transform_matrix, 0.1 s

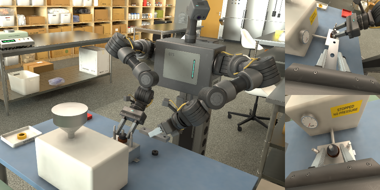R 616 0 944, 74 3 -67, 4 -100 0, 47. L 619 162 1011, 0 -77 -64, -100 0 0, 32. Base. Camera 1436 659 1516, -77 -53 -34, -58 81 5
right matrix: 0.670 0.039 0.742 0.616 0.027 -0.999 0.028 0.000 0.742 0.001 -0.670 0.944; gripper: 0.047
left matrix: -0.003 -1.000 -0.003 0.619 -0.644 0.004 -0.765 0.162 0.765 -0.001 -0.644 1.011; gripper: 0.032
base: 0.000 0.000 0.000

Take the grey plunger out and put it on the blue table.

right matrix: 0.669 0.039 0.743 0.615 0.026 -0.999 0.029 -0.001 0.743 -0.001 -0.669 0.944; gripper: 0.010
left matrix: -0.004 -1.000 -0.003 0.619 -0.643 0.004 -0.766 0.163 0.766 -0.001 -0.643 1.012; gripper: 0.000
